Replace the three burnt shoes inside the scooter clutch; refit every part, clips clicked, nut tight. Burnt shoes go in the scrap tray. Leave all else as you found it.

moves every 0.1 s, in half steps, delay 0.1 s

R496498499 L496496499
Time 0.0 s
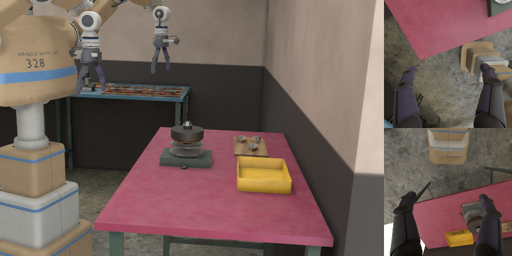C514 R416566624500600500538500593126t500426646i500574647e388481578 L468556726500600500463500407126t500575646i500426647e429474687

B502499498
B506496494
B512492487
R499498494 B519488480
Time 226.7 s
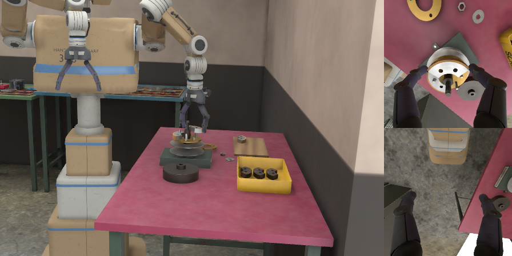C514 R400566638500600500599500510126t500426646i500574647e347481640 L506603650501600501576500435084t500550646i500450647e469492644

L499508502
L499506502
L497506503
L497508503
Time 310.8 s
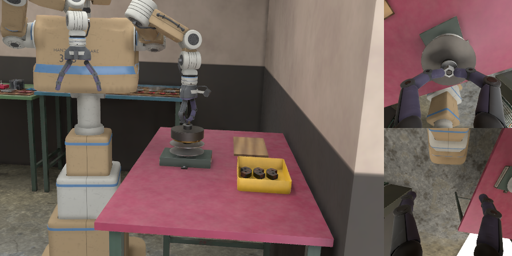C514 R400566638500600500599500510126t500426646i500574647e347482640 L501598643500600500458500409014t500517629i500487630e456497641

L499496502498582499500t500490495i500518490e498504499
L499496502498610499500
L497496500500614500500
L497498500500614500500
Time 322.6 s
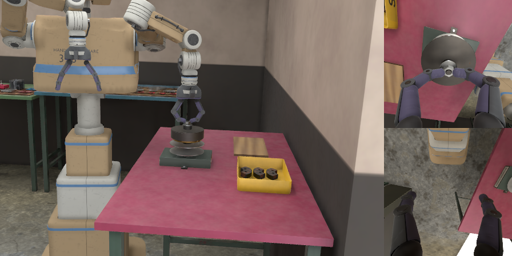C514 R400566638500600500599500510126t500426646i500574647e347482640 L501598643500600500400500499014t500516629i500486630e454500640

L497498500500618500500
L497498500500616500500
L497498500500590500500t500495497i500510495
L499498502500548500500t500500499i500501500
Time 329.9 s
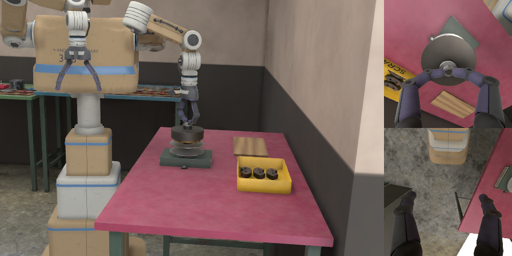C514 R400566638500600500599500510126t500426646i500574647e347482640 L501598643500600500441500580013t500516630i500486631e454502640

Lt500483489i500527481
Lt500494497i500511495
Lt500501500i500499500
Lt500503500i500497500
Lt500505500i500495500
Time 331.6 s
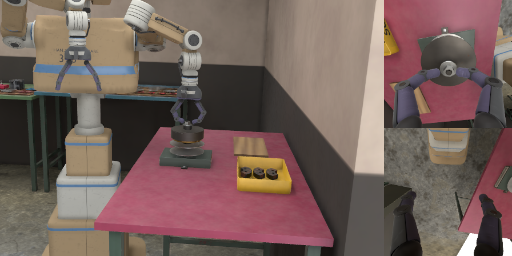C514 R400566638500600500599500510126t500426646i500574647e347481640 L501598643500600500401500488029t500523630i500478631e455500640

L497496503498382499500
L496498505498384499500t500496500i500505500
L497498503500384500500e509488505
L497496503500392500500t500496500i500505500
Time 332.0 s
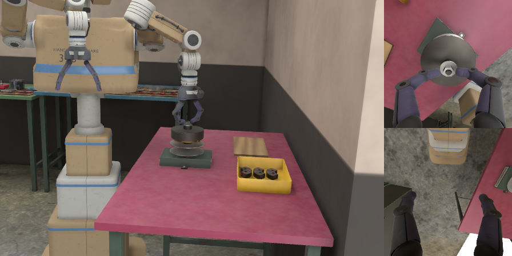C514 R400566638500600500599500510126t500426646i500574647e347482640 L501598643500600500442500419022t500519630i500481631e456497641

L497496503500430500500t500497500i500505500
Lt500497500i500505500
Lt500502500i500505500
L499496502500500500500t500501499i500501499
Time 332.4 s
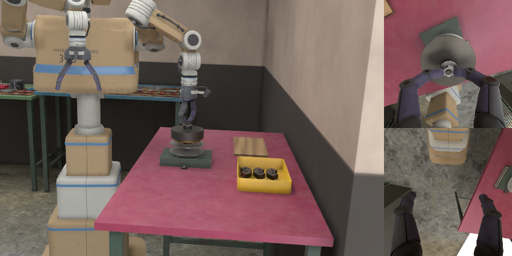C514 R400566637500600500599500510126t500426646i500574647e347482640 L501598643500600500460500408017t500518631i500485631e456496642

Lt500492495i500514492
Lt500482489i500525481
L496498502500506500500t500479485i500531473
L499498502500540500500t500479486i500531474
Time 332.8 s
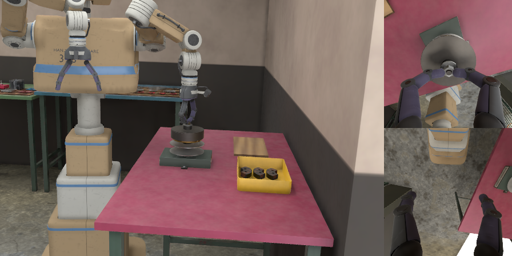C514 R400566638500600500599500510126t500426646i500574647e347482640 L501598643500600500459500409014t500517629i500487630e456496642

L499498502500576500500t500478485i500532473
L499498502498594499500
L499498502498596499500e495510496
L499498502500596500500
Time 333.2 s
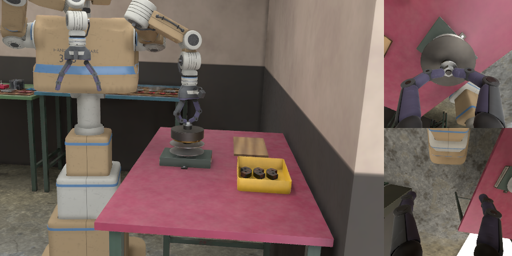C514 R400566638500600500599500510126t500426646i500574647e347482640 L501598643500600500415500448013t500516629i500486631e455498641

L499498502501600498500
L499498502500598500500
L499498502500598500500e500508497
L499498502500598500500
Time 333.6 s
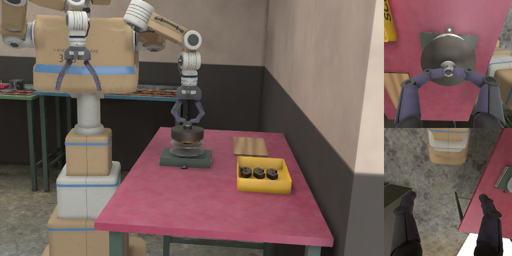C514 R400566637500600500599500510126t500426646i500574647e347482640 L501598643500600500403500524013t500516629i500486631e455500640

L499498502498596499500
L499498502498600499500
L499498502500592500500
L499498502500560500500e498504499
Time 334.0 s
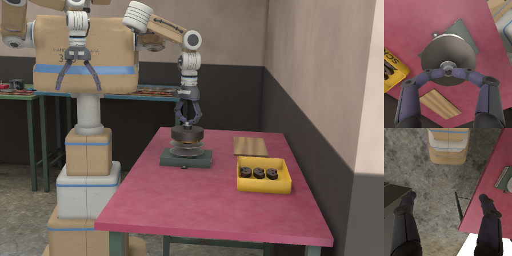C514 R400566638500600500599500510126t500426646i500574647e347482640 L501598643500600500439500579013t500516629i500486631e454503640

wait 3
Lt500488493i500520488
Lt500499500i500501500
Lt500502500i500498500
Lt500504500i500496500
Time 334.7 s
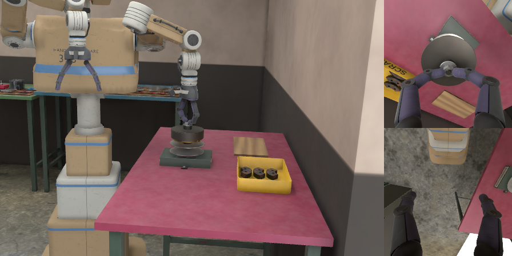C514 R400566638500600500599500510126t500426646i500574647e347482640 L501598643500600500442500581015t500517630i500485631e454502640

Lt500508500i500491500
Lt500508501i500492500
Lt500503500i500495499
Lt500499500
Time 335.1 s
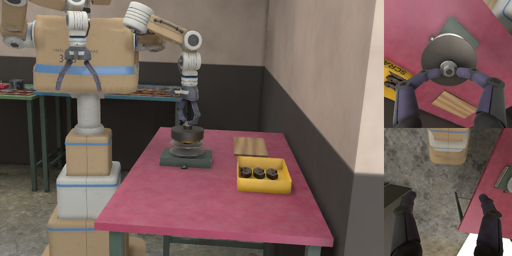C514 R400566638500600500599500510126t500426646i500574647e347482640 L501598643500600500442500581030t500524630i500477630e454503640

hold
hold
L497498503500476500500
L497498503500432500500
L497496503500398500500e506490502
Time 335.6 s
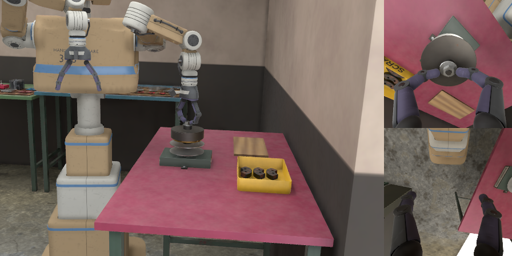C514 R400566637500600500599500510126t500426646i500574647e347482640 L501598643500600500419500559029t500523630i500477630e454502640

L499496502500386500500
L500496503500384500500
L499498504500386500500e503486503
L496496505501382498500
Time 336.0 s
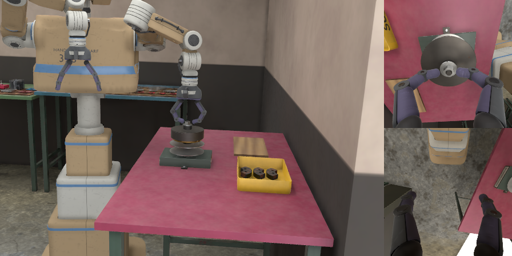C514 R400566638500600500599500510126t500426646i500574647e347482640 L501598643500600500402500480029t500523630i500477630e455500640

L497496503500382500500
L497496503500384500500
L497496503500386500500e505488504
L497498503500386500500
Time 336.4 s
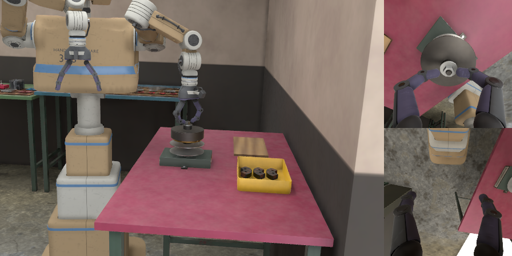C514 R400566637500600500599500510126t500426646i500574647e347482640 L501598643500600500440500420029t500523630i500477630e456497641

L497498503500382500500
L496496502501384498500
L496496502501386498500e503486505
L496496502500384500500
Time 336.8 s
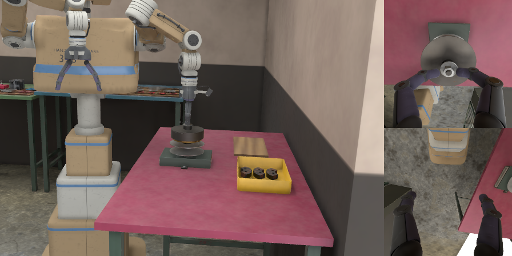C514 R400566637500600500599500510126t500426646i500574647e347482640 L500598643500600500531500405029t500523630i500477630e457495642

L496496502500384500500
L496496502500384500500
L496498502500382500500
L497498500500384500500t500495500i500504500e509488505
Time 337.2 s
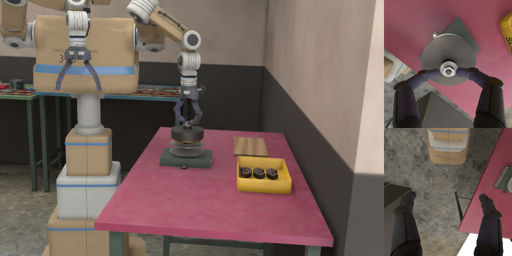C514 R400566638500600500599500510126t500426646i500574647e347482640 L500598643500600500586500450029t500523630i500477630e458493643

L497496500500384500500
L497496500500408500500t500496500i500504500
L497496503500454500500t500497500i500504500
Lt500503500i500504500
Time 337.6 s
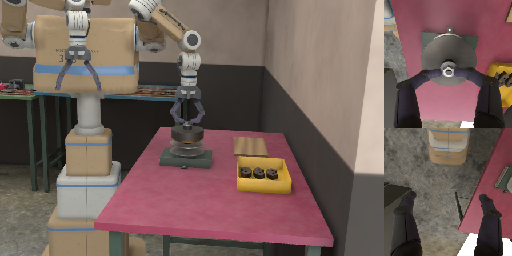C514 R400566638500600500599500510126t500426646i500574647e347482640 L500598643500600500600500510019t500518630i500482630e459491644

Li500504501
Li500504501
L499498502i500505500
Lt500498500i500501499
L499498502500532500500t500491497i500510494
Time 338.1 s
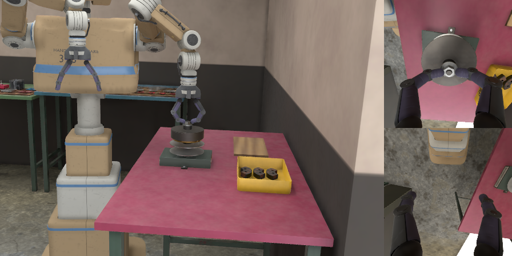C514 R400566638500600500599500510126t500426646i500574647e347482640 L500598643500600500600500509019t500521630i500486631e459491644

L500498503500578500500t500484491i500521485
L499496504500608500500t500479486i500530475e494510495
L499496504498614499500t500480486i500531474
L500496503498618499500t500479486i500532473
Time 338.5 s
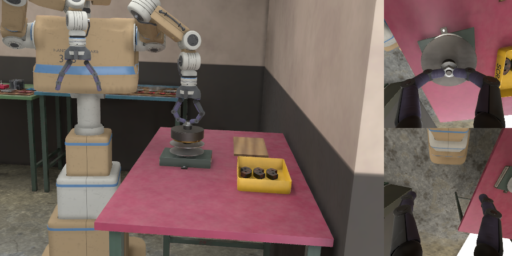C514 R400566637500600500599500510126t500426646i500574647e347482640 L500598643500600500584500446014t500517629i500487630e458493643

L500496503500616500500i500533473e497510495
L500496503500614500500t500479485
L499498502500614500500i500533472
L499498502498616499500
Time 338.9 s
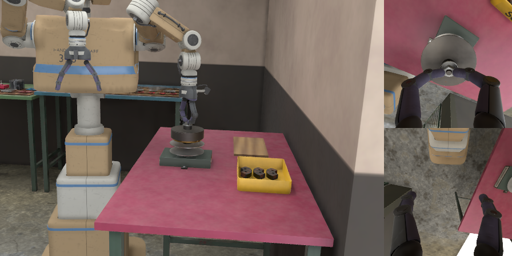C514 R400566638500600500599500510126t500426646i500574647e347482640 L500598643500600500516500401013t500517630i500487631e457495642

L499498502498616499500e497510497
L499498502500616500500
L499498502500614500500
L499498502500616500500
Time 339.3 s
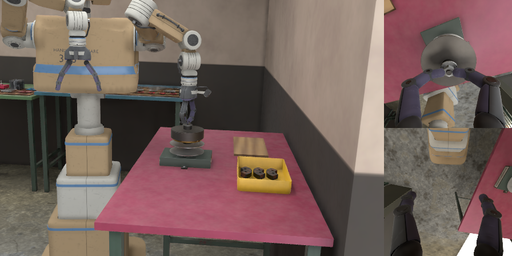C514 R400566638500600500599500510126t500426646i500574647e347482640 L501598643500600500438500421013t500517630i500487631e456497641

L499498502500618500500
L497498500500616500500e500508497
L497498500500616500500
L497498500500618500500
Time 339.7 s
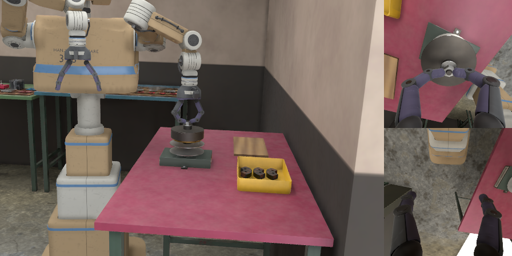C514 R400566637500600500599500510126t500426646i500574647e347481640 L501598643500600500401500483013t500517630i500487631e455500641

L497498500500616500500
L497496503500496500500
hold
hold
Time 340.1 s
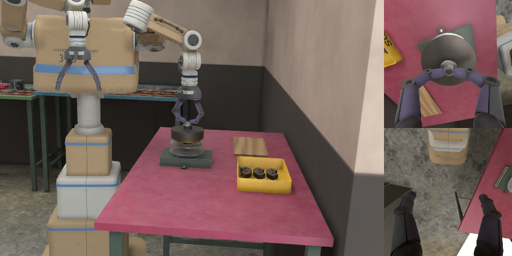C514 R400566638500600500599500510126t500426646i500574647e347482640 L501598643500600500401500515013t500517630i500487631e454501640

hold
hold
L497498500500512500500
L497498500500524500500
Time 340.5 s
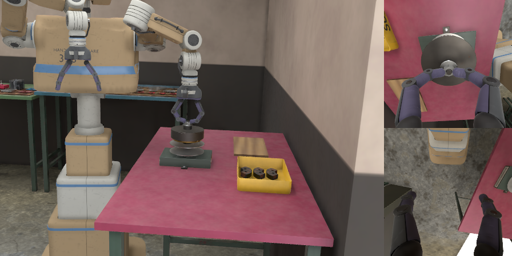C514 R400566638500600500599500510126t500426646i500574647e347482640 L501598643500600500401500514013t500517630i500487631e454501640

L497498500498530499500e500500500
L496498502498532499500
L496498502500522500500
hold
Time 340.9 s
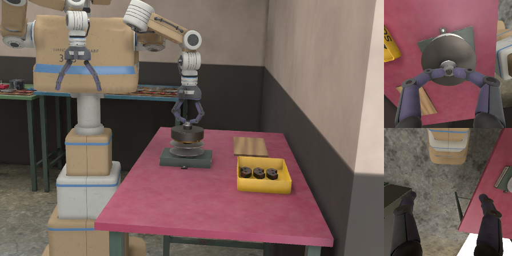C514 R400566638500600500599500510126t500426646i500574647e347482640 L501598643500600500406500534014t500517630i500486632e454501640

hold
L497500500500518500500
L497500500500530500500
L496500499500524500500
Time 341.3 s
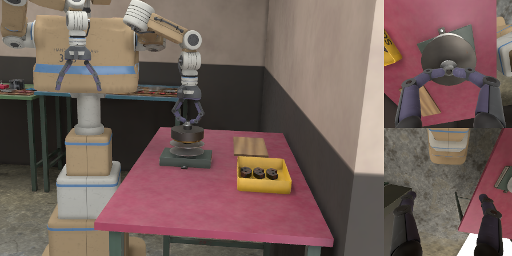C514 R400566638500600500599500510126t500426646i500574647e347482640 L501598643500600500408500540014t500517630i500486632e454501640

L496500499t500478483i500533469
hold
hold
L497496500500500500500
hold
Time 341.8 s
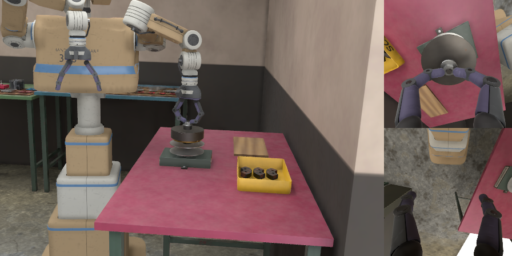C514 R400566638500600500599500510126t500426646i500574647e347482640 L501598643500600501410500544015t500517630i500486632e454501640

hold
hold
L497496503500500500500
hold
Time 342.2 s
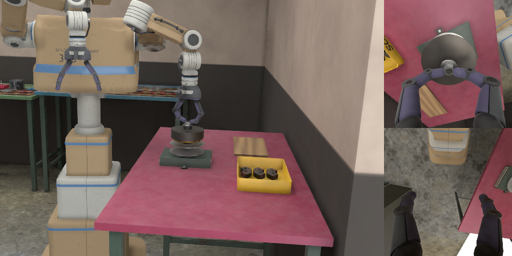C514 R400566638500600500599500510126t500426646i500574647e347482640 L501598643500600501410500543015t500517630i500486632e454501640

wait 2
Lt500483490i500527480
Lt500495497i500509495
Lt500501500i500499500
Lt500504500i500497500
Lt500506500i500493500
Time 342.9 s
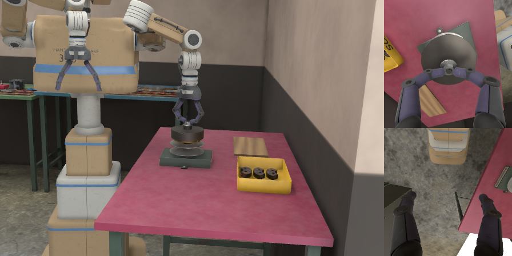C514 R400566638500600500599500510126t500426646i500574647e347481640 L501598643500600501410499543016t500518630i500486632e454501640

Lt500510500i500488499
Lt500504500i500491499
Li500496499
hold
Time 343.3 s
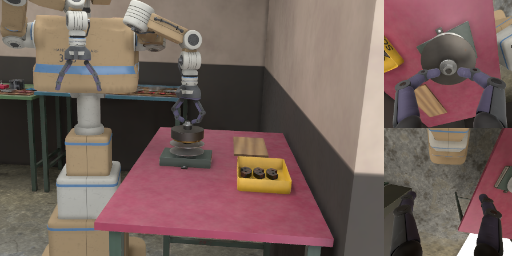C514 R400566637500600500599500510126t500426646i500574647e347481640 L501598643500600501410499544034t500525630i500476631e454501640

Lt500499500
L499498502500502500500
L499498502497506500500e512482505
L497496503497506500500e517460511
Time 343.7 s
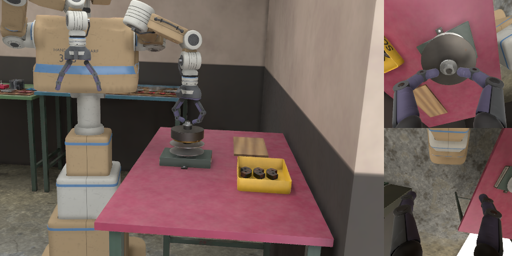C514 R400566637500600500599500510126t500426646i500574647e347482640 L501598643500600501411500545033t500525630i500476631e455500640

Le523450516
L497488500e519454518
L496470499e503460518
L494450501e488462518
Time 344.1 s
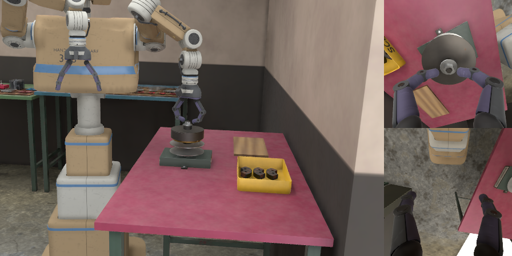C514 R400566638500600500599500510126t500426646i500574647e347482640 L501594643500600500412500547033t500525630i500476631e458490644

L494430501e481456523
L496426502e480456528
L497434503e484462526
L497454503e490476518
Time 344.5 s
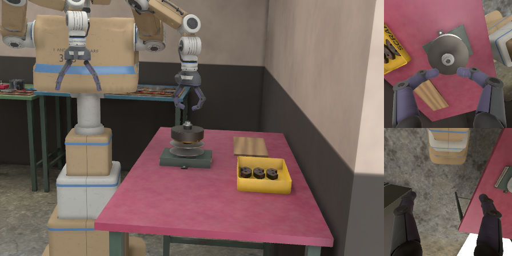C514 R400566638500600500599500510126t500426646i500574647e347482640 L500582643500600500412500547033t500525630i500476631e454481650

L499474502e496488507
Le499498502
hold
hold
